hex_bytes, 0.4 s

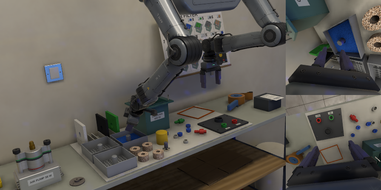R 331 413 1569, 0 100 0, -86 0 -52, 94. L -115 529 1366, -33 73 60, -20 57 -80, 42. Base. Camera 651, -3 27 96, 100 9 0

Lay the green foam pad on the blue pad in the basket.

8008008008008008000005E158A96556BB02CBA8D4800800800
